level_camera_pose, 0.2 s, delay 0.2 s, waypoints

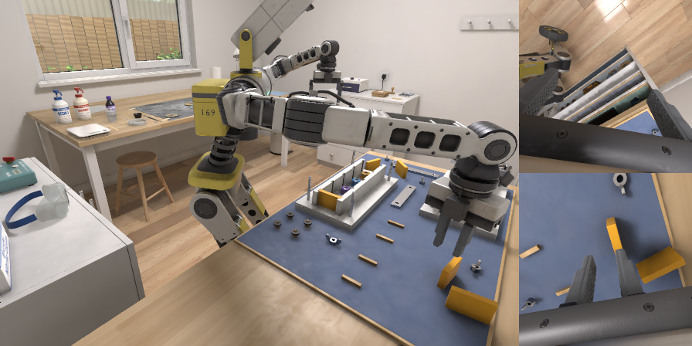R 370 364 454, -1 100 1, 57 1 -82, 26. L 289 252 1305, 0 100 0, 100 0 -3, 110. Base. Camera 452, 0 42 91, 100 -1 0
R593591364499600501557501418026 L572563576500600500600500497110 B500500500

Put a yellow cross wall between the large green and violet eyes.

R595595360500600500563500422026
